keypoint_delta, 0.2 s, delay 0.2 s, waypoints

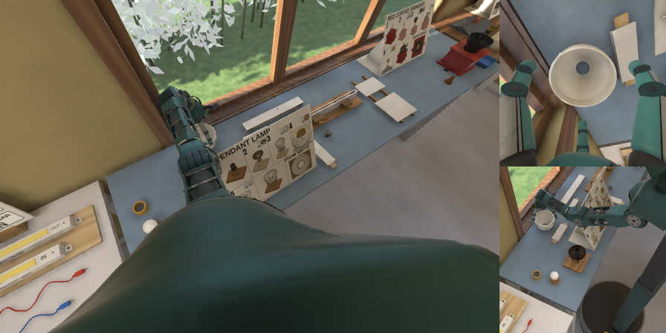R -219 681 535, 0 100 0, -34 0 -94, 148, tips 0 -85 153, 73 42 152, -73 42 153. Base. Camera 1610, 0 89 46, 100 0 0

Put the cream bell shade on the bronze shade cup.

R499540499504499500499500502t500500500i500500500m501499500 B500500500
